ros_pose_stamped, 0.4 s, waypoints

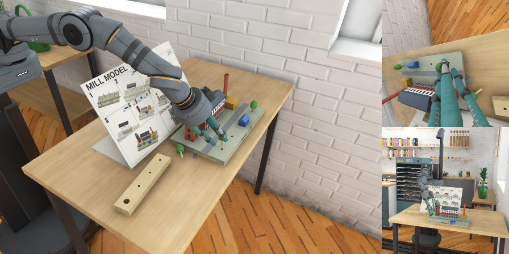R 771 339 79, 32 45 -84, 55 -80 -22, 32. Base. Camera 1066 -281 650, -43 66 -61, 84 54 0
pose: {position: {x: 0.7715, y: 0.3387, z: 0.0788}, orientation: {x: -0.924, y: -0.256, z: -0.221, w: 0.181}}
gripper: {position: 0.0323}
base: {forward: 0.0000, left: 0.0000, turn_left: 0.000}

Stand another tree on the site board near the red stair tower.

pose: {position: {x: 0.7715, y: 0.3387, z: 0.0758}, orientation: {x: -0.925, y: -0.252, z: -0.222, w: 0.180}}
gripper: {position: 0.0241}
